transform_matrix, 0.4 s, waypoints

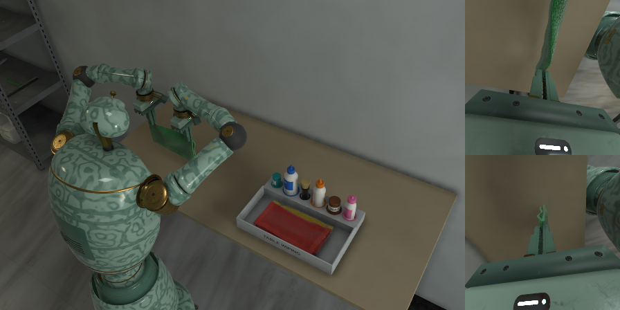R 429 -90 226, 0 0 -100, -100 1 0, 4. L 431 109 224, 0 1 -100, -100 2 0, 4. Base. Camera -472 -1066 1379, 55 46 -70, 58 -81 -8
right matrix: -0.006 -1.000 0.003 0.429 -1.000 0.006 0.003 -0.090 -0.003 -0.003 -1.000 0.226; gripper: 0.004
left matrix: -0.016 -1.000 -0.002 0.431 -1.000 0.016 0.005 0.109 -0.005 0.002 -1.000 0.224; gripper: 0.004
base: 0.000 0.000 0.000

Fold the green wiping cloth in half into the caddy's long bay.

right matrix: -0.005 -1.000 0.003 0.429 -1.000 0.005 0.004 -0.091 -0.004 -0.003 -1.000 0.225; gripper: 0.000
left matrix: -0.014 -1.000 -0.002 0.431 -1.000 0.014 0.006 0.108 -0.006 0.002 -1.000 0.225; gripper: 0.000
base: -0.024 -0.089 -0.001
